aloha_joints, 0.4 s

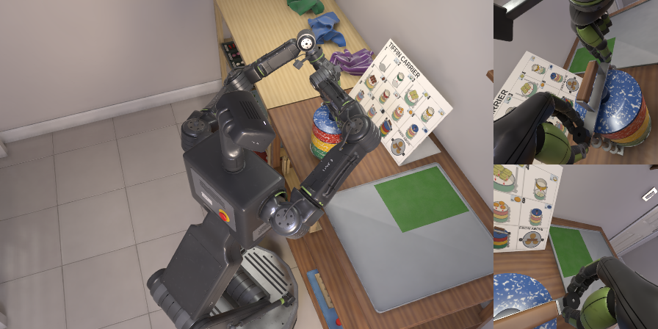R joints 120 3 -111 80 99 -106 136, 496 -49 1039, -1 0 -100, 34 -94 0, 20, tips 16 28 124, 24 63 125, 7 64 125, -10 43 56, -22 41 51. L joints 80 25 -47 69 86 -92 -32, 574 113 1042, 0 0 -100, -31 95 0, 20, tips 15 -29 124, 23 -65 125, 6 -62 124, -10 -42 59, -22 -41 53. Torso joints 369. Base. Camera -470 -662 2286, 38 47 -80, 74 -67 -4
[1.402, 0.436, -0.812, 1.213, 1.509, -1.598, -0.559, 0.21, 0.015, -0.029, 0.124, 0.023, -0.065, 0.125, 0.006, -0.062, 0.124, -0.010, -0.042, 0.059, -0.022, -0.041, 0.053, 2.103, 0.053, -1.944, 1.393, 1.730, -1.856, 2.374, 0.21, 0.016, 0.028, 0.124, 0.024, 0.063, 0.125, 0.007, 0.064, 0.125, -0.010, 0.043, 0.056, -0.022, 0.041, 0.051, 0.369, 0.000, 0.000, 0.000]

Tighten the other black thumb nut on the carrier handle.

[1.399, 0.438, -0.812, 1.216, 1.509, -1.596, -0.557, 0.05, 0.016, -0.034, 0.123, 0.023, -0.061, 0.124, 0.006, -0.060, 0.124, -0.011, -0.042, 0.058, -0.021, -0.041, 0.053, 2.140, 0.256, -1.900, 1.711, 1.493, -1.560, 1.918, 0.31, 0.016, 0.023, 0.124, 0.024, 0.068, 0.125, 0.007, 0.068, 0.125, -0.010, 0.043, 0.056, -0.021, 0.041, 0.051, 0.369, 0.000, 0.000, 0.000]
